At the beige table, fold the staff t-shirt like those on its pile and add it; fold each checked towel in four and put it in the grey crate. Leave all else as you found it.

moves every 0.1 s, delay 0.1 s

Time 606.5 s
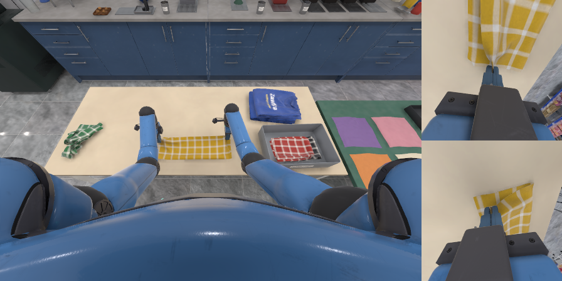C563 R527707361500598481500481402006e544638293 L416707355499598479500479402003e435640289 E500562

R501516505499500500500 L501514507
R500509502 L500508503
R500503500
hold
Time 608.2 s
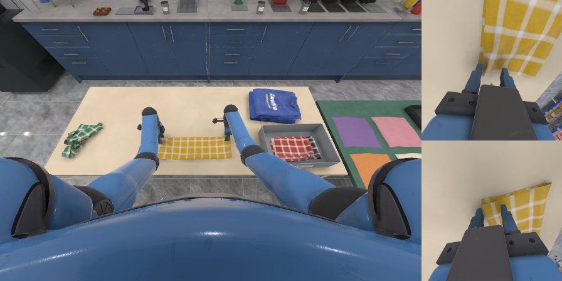C562 R528712366500599484500484401041e543633300 L416712361499599485500485401043e435637294 E500562

R500491507506500500500 L500491510506500500500
R500487508506500500500 L500487509506500500500
R500480506507500500500 L500480507507500500500
R501477504508500500500 L500477505508500500500
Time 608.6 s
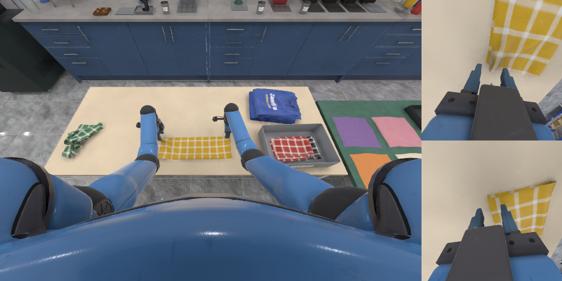C562 R528707369499600493500493400041e544636296 L416707365499600494500494400045e435639292 E500562

R501484502505500500500 L500484503506500500500
hold
R500500500500500500500
hold
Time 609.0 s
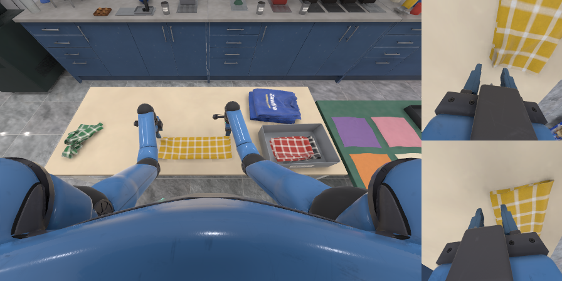C562 R528702371499600500500500400041e544639293 L416701366499600501500501400045e436641289 E500562

hold
hold
R496498498500497500540 L497497499
R491497496501493500540 L494495499
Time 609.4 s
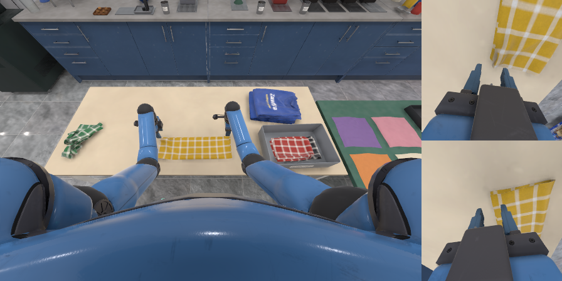C563 R528702370499600499500499400041e544639292 L416701366499600500500500400045e436641288 E500562

R486497494501488500540 L490493499501499500500
R482497492500485500540 L487491499501498500500
R481495492501485499534 L487491498501498500500
R481495491501485499500 L487491498501498500500
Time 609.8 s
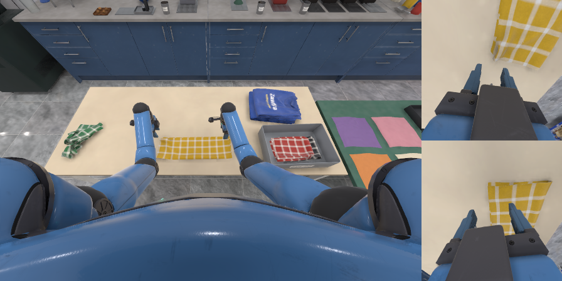C562 R521700367500600501519501402082e542639290 L411698366499600502502502400045e434641288 E500562

R481496491500484500500 L487490498
R481496492500484500500 L487490499501499500500
R481495492501485500500 L486491499501498500500
R482495492501485500500 L486491499501498500500
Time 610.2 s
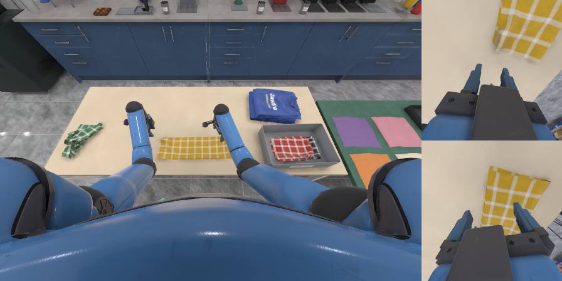C562 R512698364500600502543501410094e539640288 L406694365499600503504503400045e432640288 E500562

R481496492500484500500 L487490499501498500500
R481496492500484500500 L487490498
R481495492501485500500 L487491498501499500500
R481496491501485500500 L486491498501498500500
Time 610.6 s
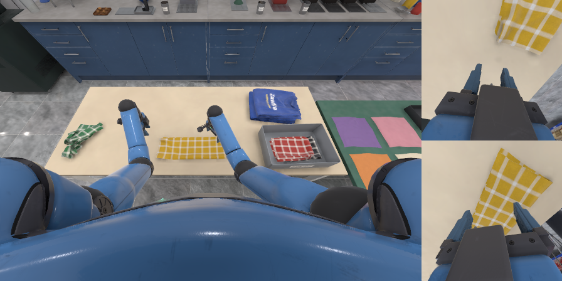C562 R504696360500600503563502423094e537641286 L400690364499600504507504400045e430640288 E500562

R481499491500485500500 L486492498501498500500
R481502492500485500500 L485492498501498500500
R481505493500484500500 L484493498501498500500
R481508493499484500500 L484493497501498500500
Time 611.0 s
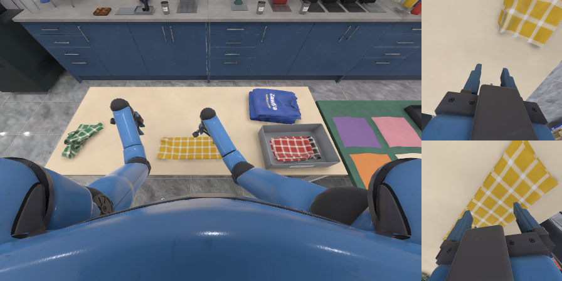C562 R495697356499600503580502440094e534641284 L393686364499600506510506401045e427639288 E500562

R481508492499485500500 L484493497501498500500
R481508493499485500500 L484493497501499500500
R481508493499484500500 L484494497501499500500
R482508492500484500500 L484494497501498500500
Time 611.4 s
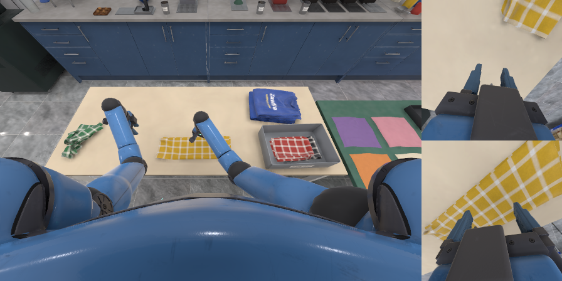C562 R487701353499600501592501461094e530640284 L386683362499600508512508401045e423638288 E500562

R481508492500485500500 L483493497501498500500
R481507492499485500500 L484493497501498500500
R481507492499484500500 L484493497501498500500
R483508493499485500500 L484494497501498500500
